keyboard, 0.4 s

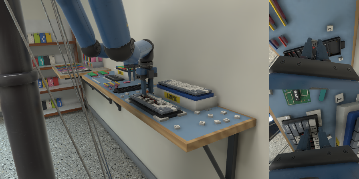R 50 275 969, 0 100 0, 89 0 46, 27. L -30 265 1266, 1 100 0, 100 -1 -3, 18. Base. Camera 319, -1 26 97, 100 6 0

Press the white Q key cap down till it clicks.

R> f9 L> d6 r7 s21 q5 x4
